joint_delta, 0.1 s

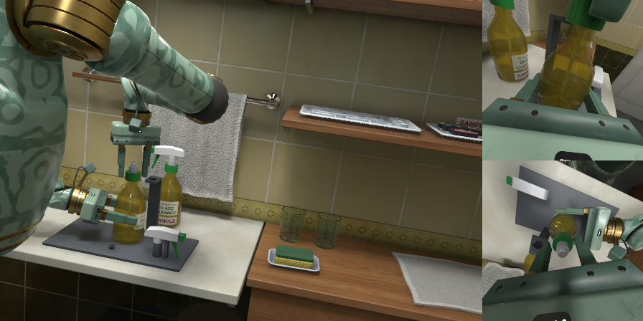R joints 69 12 -83 81 -147 107 164, 456 -25 1036, 1 0 -100, -76 65 -1, 46. L joints 16 11 -44 67 135 -23 70, 461 -32 925, 56 -80 -19, -82 -57 1, 75. Torso joints 501. Base. Camera -447 -712 1369, 89 40 -24, 43 -89 13

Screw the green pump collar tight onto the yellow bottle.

R510501485499519484420500 L500500500500500500500495 B500500500
